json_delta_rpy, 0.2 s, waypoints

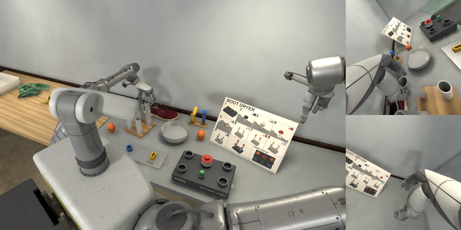R 721 -290 519, 0 0 -100, 100 -8 0, 69, tips 12 8 134, 26 93 135, 7 94 135, -11 43 71. L 678 572 199, 0 0 -100, -57 82 0, 43, tips 14 -21 134, 26 -80 136, 6 -80 135, -11 -44 71. Base. Camera -64 -377 993, 58 55 -60, 69 -73 -1

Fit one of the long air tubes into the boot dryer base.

{"right": {"position": {"x": -0.4, "y": 0.0, "z": 0.3}, "rotation": {"roll": -0.1, "pitch": 0.1, "yaw": 0.3}, "grip": 0.66, "thumb": {"thumb_x": 0.3, "thumb_y": 0.0, "thumb_z": 0.0}, "index": {"index_x": 0.0, "index_y": 0.2, "index_z": 0.0}, "middle": {"middle_x": -0.1, "middle_y": -0.3, "middle_z": 0.0}, "ring": {"ring_x": 0.0, "ring_y": -0.2, "ring_z": -0.2}}, "left": {"position": {"x": -0.2, "y": 0.3, "z": -5.5}, "rotation": {"roll": 0.1, "pitch": 0.0, "yaw": 0.0}, "grip": 0.30, "thumb": {"thumb_x": 0.5, "thumb_y": -1.7, "thumb_z": 0.0}, "index": {"index_x": 0.0, "index_y": 1.3, "index_z": -0.2}, "middle": {"middle_x": 0.0, "middle_y": 2.4, "middle_z": -0.8}, "ring": {"ring_x": 0.0, "ring_y": 0.0, "ring_z": 1.2}}, "base": {"forward": -0.1, "left": -0.1, "turn_left": 0.0}}
